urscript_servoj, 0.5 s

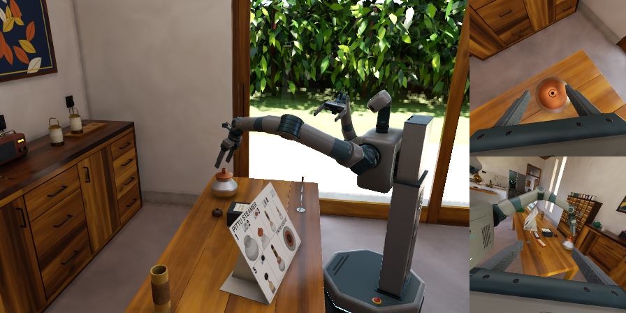R joints 56 41 1 125 -59 84 -11, 434 -172 374, 5 96 -26, 99 -2 11, 128. L joints -46 134 37 82 110 -55 -154, 753 457 195, 43 3 -90, 5 -100 -1, 92. Torso joints 525. Base. Camera -388 1915 890, 55 -76 -34, -81 -59 -1
servoj([0.9845, 0.7152, 0.0160, 2.1770, -1.0243, 1.4580, -0.1938]) # right
rq_move(0) # right
servoj([-0.7962, 2.3365, 0.6474, 1.4307, 1.9277, -0.9593, -2.6886]) # left
rq_move(71) # left
set_torso([0.525])
set_base([0.000, 0.000, 0.0000])

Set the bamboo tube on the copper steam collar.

servoj([0.9858, 0.7151, 0.0147, 2.1783, -1.0255, 1.4572, -0.1922]) # right
servoj([-0.7961, 2.3347, 0.6475, 1.4307, 1.9280, -0.9588, -2.6900]) # left
set_base([-0.045, 0.095, -0.0015])
